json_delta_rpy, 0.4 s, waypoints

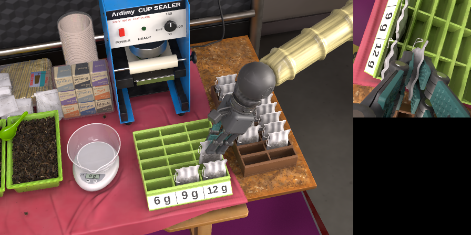R 625 -220 115, 30 24 -92, 68 -73 3, 9. Base. Camera 235 639 1274, 34 -58 -74, -87 -48 -2

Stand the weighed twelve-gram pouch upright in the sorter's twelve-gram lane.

{"arm": {"position": {"x": 0.0, "y": 0.0, "z": -8.0}, "grip": 0.06}, "base": {"forward": 0.0, "left": 0.5, "turn_left": 0.0}}
